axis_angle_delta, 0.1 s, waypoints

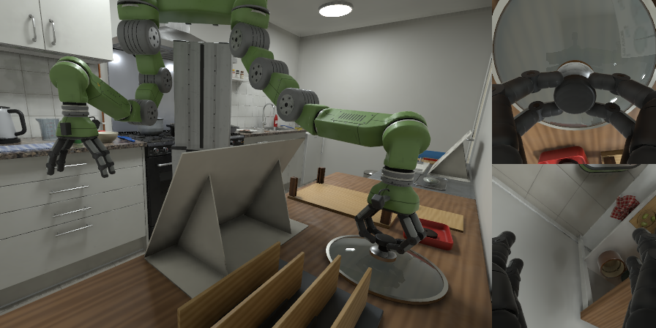R 384 -251 1000, 0 0 -100, 0 100 0, 126, tips 18 -74 147, 18 74 147, -18 74 147, -18 -74 147. L 541 531 901, 1 0 -100, -79 -62 -1, 23, tips 18 21 129, 18 -18 129, -18 -18 129, -18 20 130. Base. Camera 1051 209 1192, -98 0 -22, -1 100 4

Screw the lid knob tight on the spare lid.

right position: -0.1 0.0 0.0; rotation: 0.99 -0.16 0.04 0.1
left position: -0.1 -0.1 -0.1; rotation: -0.01 0.01 -1.00 17.3; gripper: 0.8; thumb: 0.0 -0.6 -0.3; index: 0.0 1.2 -0.6; middle: 0.0 1.3 -0.7; ring: 0.0 -1.3 -0.6
base: 0.0 0.0 0.0
